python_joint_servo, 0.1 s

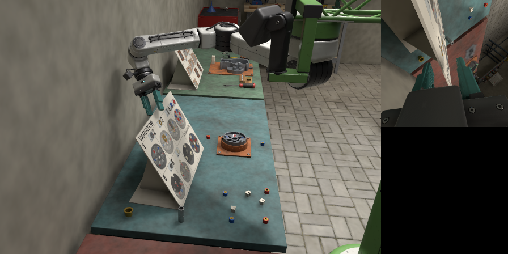R joints 53 94 -95 80 136 -93 129, 827 -81 272, -39 53 -75, -86 6 50, 40. Torso joints 540. Base. Camera 543 1056 799, 12 -88 -46, -99 -14 1
arm.servo_j([0.917, 1.638, -1.654, 1.393, 2.367, -1.627, 2.254])
arm.gripper.move(0.040)
torso.move(0.540)
base.move(0.000, 0.000, 0.000)

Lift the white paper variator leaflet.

arm.servo_j([0.925, 1.636, -1.691, 1.409, 2.369, -1.596, 2.232])
